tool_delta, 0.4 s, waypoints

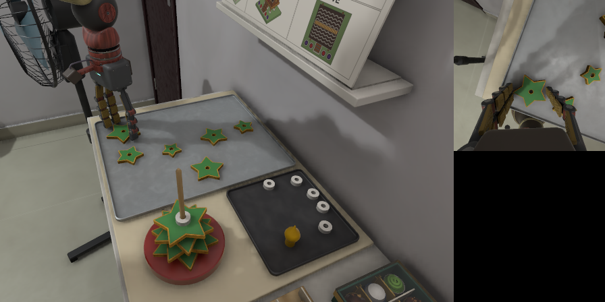R -245 459 614, 0 100 0, 77 0 -63, 78. Camera 497, 3 65 76, 100 -4 0

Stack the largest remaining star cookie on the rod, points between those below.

R499500501500500500485
